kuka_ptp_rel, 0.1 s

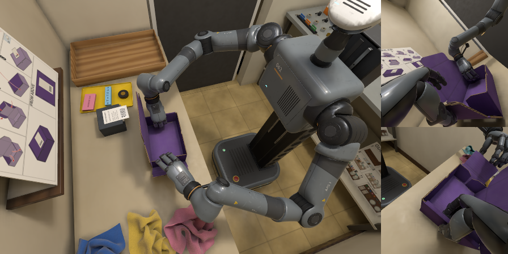R joints 50 48 -47 90 86 -81 -48, 580 -164 39, -3 -25 -97, -2 97 -25, 5, tips 17 37 122, 25 59 124, 6 58 123, -13 57 120. L joints 20 40 -11 108 93 -53 -43, 595 110 136, 26 -54 -80, -35 72 -60, 67, tips 17 -5 123, 27 -88 125, 6 -88 124, -16 -89 121. Torso joints 607. Base. Camera 617 345 857, -17 -46 -87, -96 29 4

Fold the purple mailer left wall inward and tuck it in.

R: PTP_REL {A1 0.60, A2 -0.28, A3 -0.86, A4 0.14, A5 -1.09, A6 -0.66, A7 1.13}
R: GRIP(0.0)
L: PTP_REL {A1 1.41, A2 -0.74, A3 -0.54, A4 -1.39, A5 -0.18, A6 0.18, A7 -0.14}
L: GRIP(65.7)
